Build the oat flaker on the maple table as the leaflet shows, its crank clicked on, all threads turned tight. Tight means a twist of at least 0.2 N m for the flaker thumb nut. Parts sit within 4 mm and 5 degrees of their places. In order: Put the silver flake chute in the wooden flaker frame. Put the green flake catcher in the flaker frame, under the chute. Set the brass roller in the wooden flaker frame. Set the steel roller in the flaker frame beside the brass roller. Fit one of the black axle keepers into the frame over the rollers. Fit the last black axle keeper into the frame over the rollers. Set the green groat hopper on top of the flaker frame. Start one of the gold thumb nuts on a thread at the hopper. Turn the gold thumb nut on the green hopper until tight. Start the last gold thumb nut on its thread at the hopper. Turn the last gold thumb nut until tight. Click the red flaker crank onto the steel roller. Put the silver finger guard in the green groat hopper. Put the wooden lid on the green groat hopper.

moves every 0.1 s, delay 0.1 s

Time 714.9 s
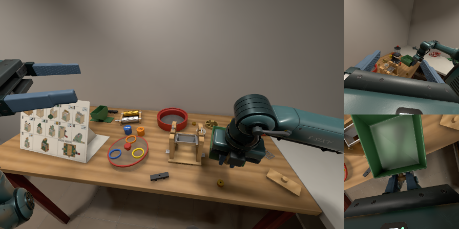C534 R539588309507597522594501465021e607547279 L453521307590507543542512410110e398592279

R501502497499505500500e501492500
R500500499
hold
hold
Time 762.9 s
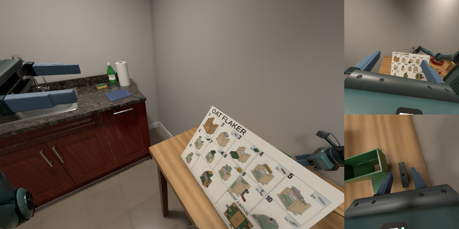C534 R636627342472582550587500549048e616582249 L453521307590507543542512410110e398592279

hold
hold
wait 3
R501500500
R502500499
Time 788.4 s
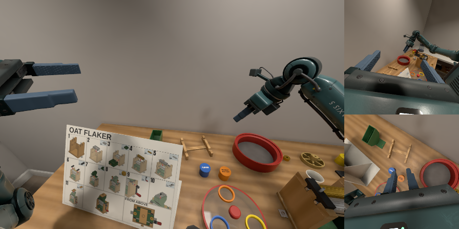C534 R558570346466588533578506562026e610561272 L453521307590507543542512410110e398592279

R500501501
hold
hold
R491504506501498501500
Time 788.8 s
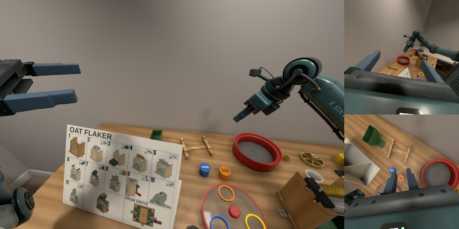C534 R558570346466588533578506562026e610561273 L453521307590507543542512410110e398592279

R480509513501495502500
R469513519502492502500
R461516523503490503500
R457517525504490504500
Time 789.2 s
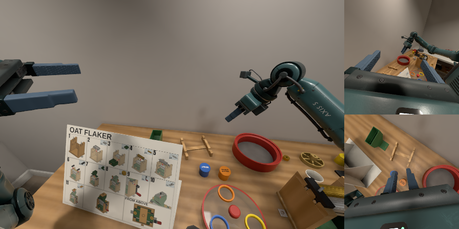C534 R550574351462587532573507568026e605563277 L453521307590507543542512410110e398592279

R457518525504489504500
R456519522504489503500
R453519519504489503500
R452519514504488504500
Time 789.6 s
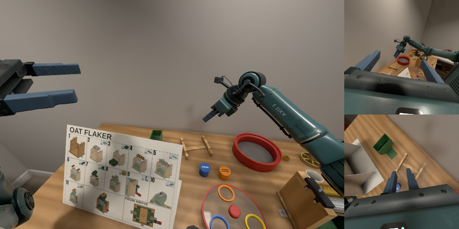C534 R530582361452583529560507580026e592566286 L453521307590507543542512410110e398592279

R451519509504488504500
R451519503504489504500
R450520497504488504500
R451519492503488504500
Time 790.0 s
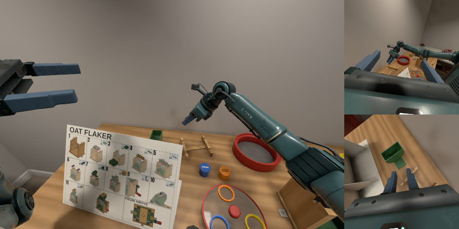C534 R508590366443578524544505590026e578569291 L453521307590507543542512410110e398592279

R451518489503489504500
R452518486504489504500
R454519486504489504500
R461523487503491503500
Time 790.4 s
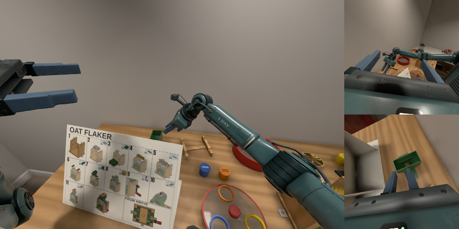C534 R489598362436574517529503596026e566573292 L453521307590507543542512410110e398592279

R471526490502493502500
R486524495e486512495
R496519499500499501500
R500511500
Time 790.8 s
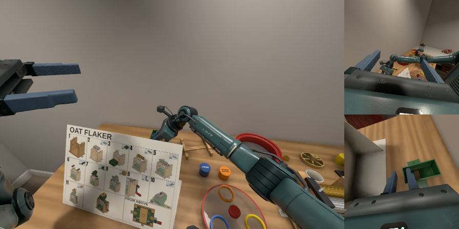C534 R473609357431571511516500599026e557578291 L453521307590507543542512410110e398592279

R501505500
hold
hold
hold
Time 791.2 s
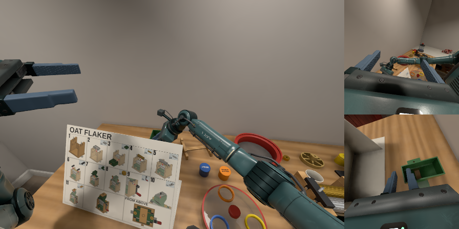C534 R473612357430571511516500599026e556580290 L453521307590507543542512410110e398592279

R498506502500498500500
R496511503499495501500
R494514503
R495514502500498501500
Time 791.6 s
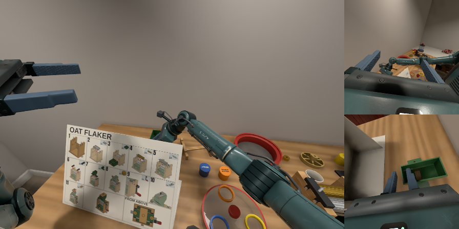C534 R472615358429570507512501599026e553579290 L453521307590507543542512410110e398592279

R497514501
R498511500
R498506500
hold
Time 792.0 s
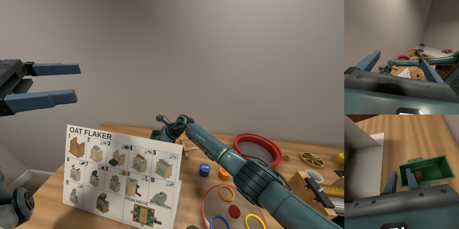C534 R471621358429570507511501599026e549579290 L453521307590507543542512410110e398592279

R500500500
R500500500500500500474
hold
hold
hold
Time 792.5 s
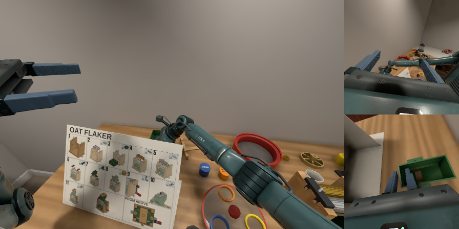C534 R471621358429570507511501599017e549579290 L453521307590507543542512410110e398592279

hold
hold
hold
hold
R501490500
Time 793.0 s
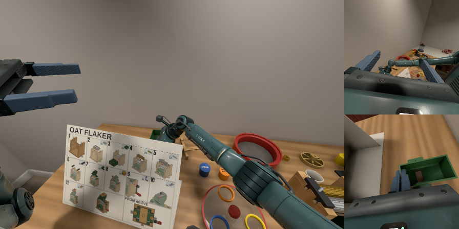C534 R470621358429570507511501599003e549579290 L453521307590507543542512410110e398592279

R501478500
R504465500
R509458499
R515454497
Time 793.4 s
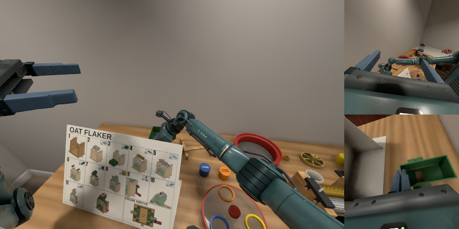C534 R471615358429570507511502599003e552577291 L453521307590507543542512410110e398592279

R520453494
R523452493
R525451493500500500500e523488502
R525452492
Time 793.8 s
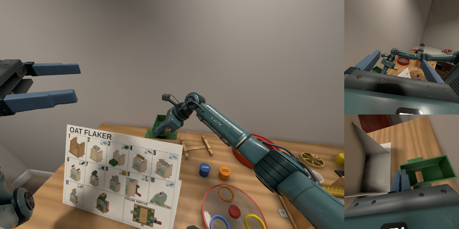C534 R479595356429570507511501599003e563572293 L453521307590507543542512410110e398592279

R526452491
R527453489
R528457487
R531463481500501500500
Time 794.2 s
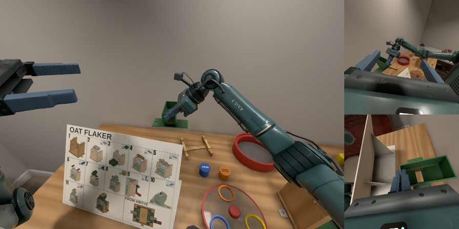C534 R492571351429570507511501599003e573565294 L453521307590507543542512410110e398592279

R535469475
R538478469
R537487465e533509482
R536494463
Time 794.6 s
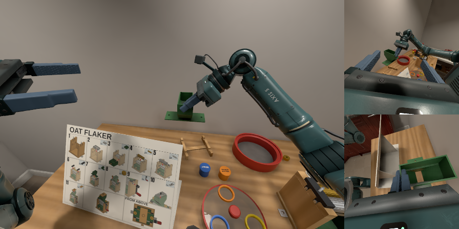C534 R507558341430571508513501599003e586562290 L453521307590507543542512410110e398592279

R533498465500500500500
R525499473
R516500482
R508501491
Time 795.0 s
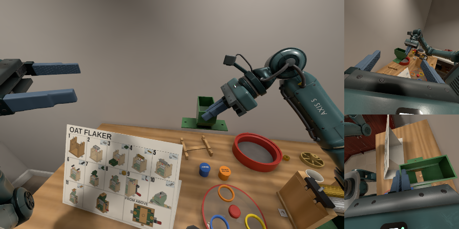C534 R521556326430571509513501599003e600566281 L453521307590507543542512410110e398592280

hold
hold
hold
B499499500
B500497500
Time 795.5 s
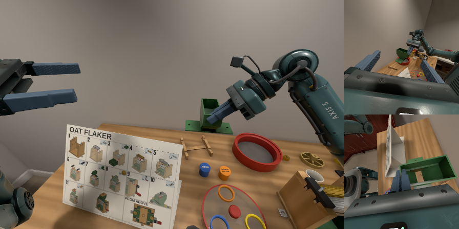C534 R523556323430571508513501599003e602567278 L453521307590507543542512410110e398592279

B500493500
B500489500
B500485500
B500481500
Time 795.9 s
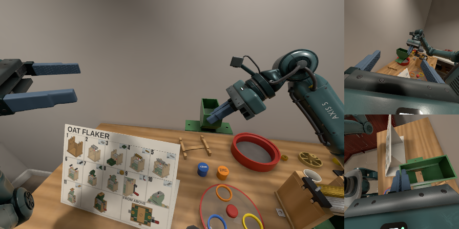C534 R523556324430571508513501599003e602567278 L453521307590507543542512410110e398592279

B500478500
B500476500
B501473500
B501470501
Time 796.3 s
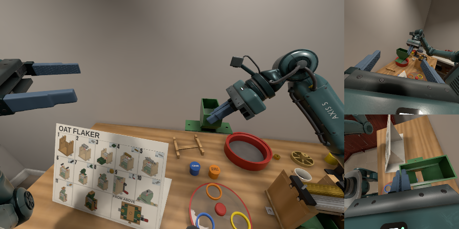C534 R523556324430571508513501599003e602567279 L453521307590507543542512410110e398592279

B500468501
B500466500
B500465500
B501464500
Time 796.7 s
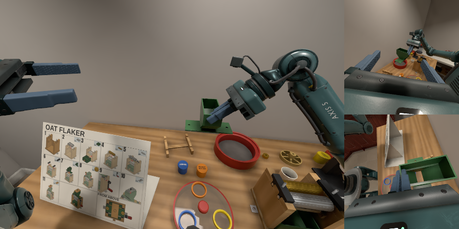C534 R523556324430571508513501599003e602567279 L453521307590507543542512410110e398592280

B501463500
B500462500
B500463501
B500463501
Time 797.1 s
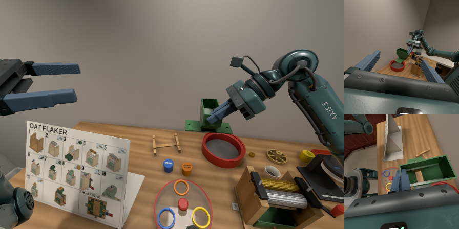C534 R523556324430571508513501599003e602567278 L453521307590507543542512410110e398592279

B501463500
B501465500
B500467500
B500468500
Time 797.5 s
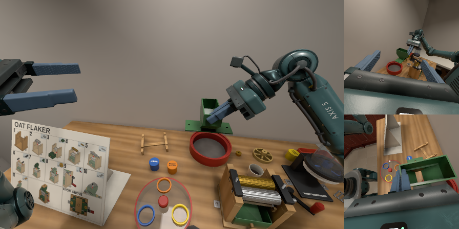C534 R523556324430571508513501599003e601567279 L453521307590507543542512410110e397592279

B500471500
B500473500
B500477500
B501480500
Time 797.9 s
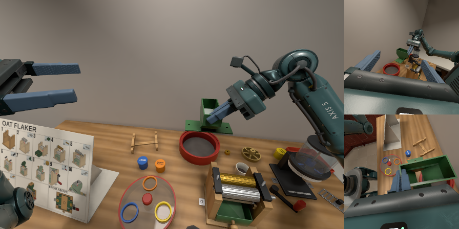C534 R523556324430571508513501599003e603567278 L453521307590507543542512410110e399592279

B501482500
B500486500
B500490501
B500493501
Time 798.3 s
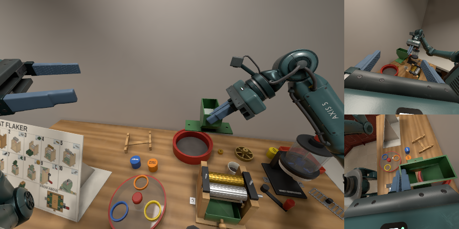C534 R523556324430571508513501599003e602567278 L453521307590507543542512410110e398592279

hold
hold
hold
hold
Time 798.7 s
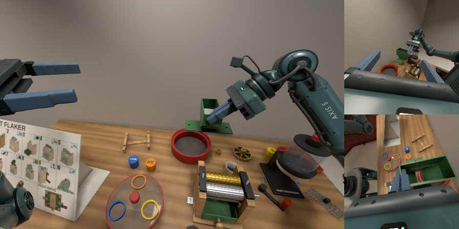C534 R523556324430571508513501599003e601567278 L453521307590507543542512410110e397592279

hold
R509503507
R518506510
R525510495
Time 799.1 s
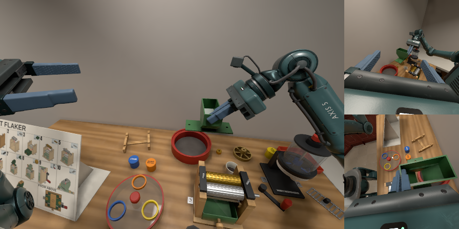C534 R525557325430571508513501599003e602567278 L453521307590507543542512410110e398592280

R527512475501501500500
R521509459
R513506451
R507505448
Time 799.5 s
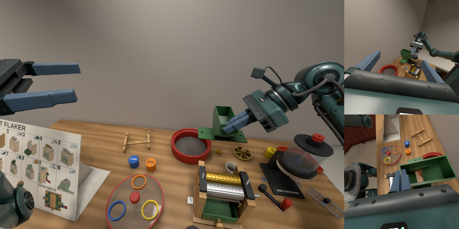C534 R535561316430570510514500599003e611571267 L453521307590507543542512410110e397592280

R504505448499500500500
R503508455
R502513465500500500500
R501516480e507505475
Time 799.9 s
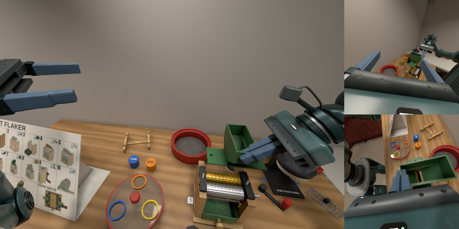C534 R537564296430571510515501599003e621572249 L453521307590507543542512410110e398592280

R500516493
R500511500
R500505501
hold
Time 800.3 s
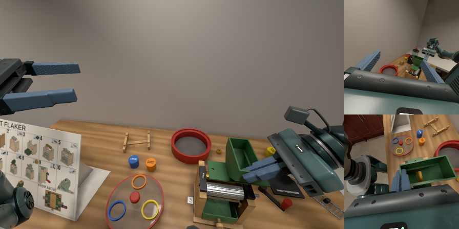C534 R538571289430571509514501599003e623574241 L453520307590507543542512410110e398591279

R500500500
hold
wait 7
R509497499
R519494497
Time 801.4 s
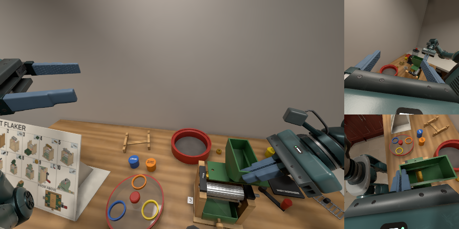C534 R538571289430571509514501599003e623574241 L453521307590507543542512410110e398592280

R525493496
R527493496
R522493496
R516495497
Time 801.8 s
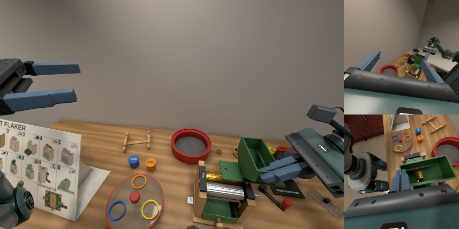C534 R548569287430571510515501599003e627569232 L453520307590507543542512410110e398592280

R509497499
R504499500
hold
hold
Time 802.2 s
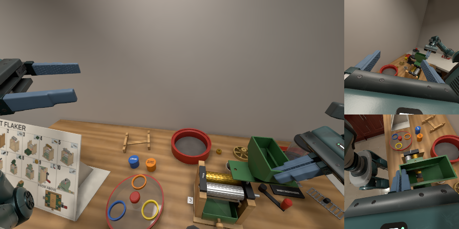C534 R553568287430571509514501599003e628566228 L453520307590507543542512410110e398592280

hold
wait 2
R491500501501500500500
R481501502
R476502502
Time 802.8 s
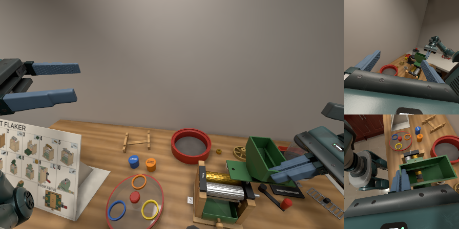C534 R550568287430571510514501599003e628567229 L453520307590507543542512410110e397592280

R474503503501500500500
R474503503
R474502503
R476503502501501500500
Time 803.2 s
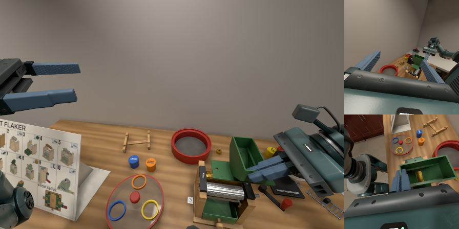C534 R539569288430571510514500599003e625571240 L453520307590507543542512410110e398591280

R480505502
R489509501501500500500
R497513500
R500513500
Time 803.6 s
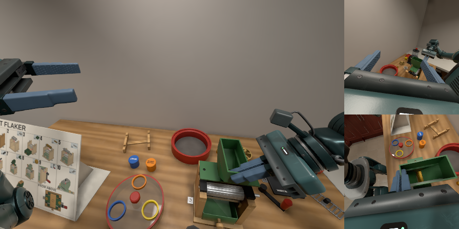C534 R531573289430571511515499599003e621575246 L453521307590507543542512410110e398591279

R500511500
R500509500
R500508500
R500505501
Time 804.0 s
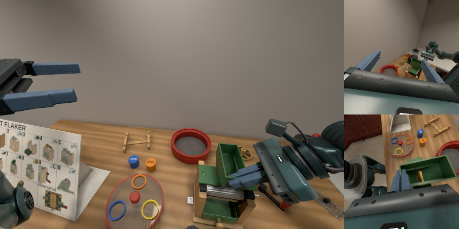C534 R531577289430571511515499599003e621576243 L453520307590507543542512410110e398592280

hold
hold
hold
hold
R500503500
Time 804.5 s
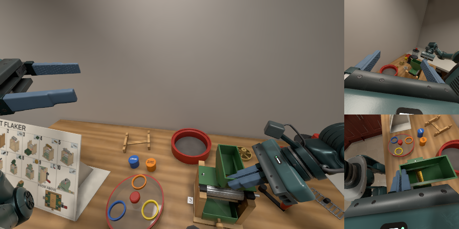C534 R531578289430571511515499599003e621577242 L453521307590507543542512410110e398592280

R500507500
R500507500
R500506500
hold
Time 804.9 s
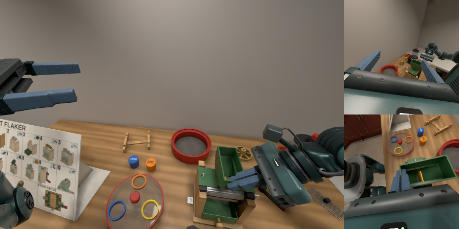C534 R531580289430570511515499599003e621577241 L453520307590507543542512410110e398592280

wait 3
R500502500
R500500500
hold
R501500500
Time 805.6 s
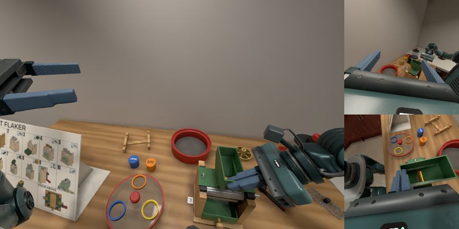C534 R532580289430570512515499599003e622577240 L453521307590507543542512410110e398592280

R502500501500499499500
R502501502500498499500
R499501503500501499500
R497501503500503499500
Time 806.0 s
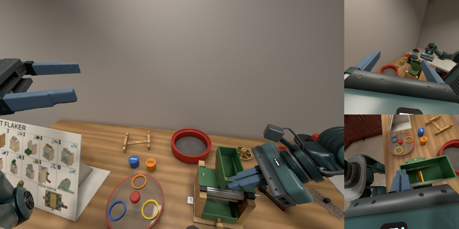C534 R532580289430570511514499599003e622577241 L453520307590507543542512410110e398591280

R497501502500501499500
R498501500500499499500
R499501499500498499500
R500501498
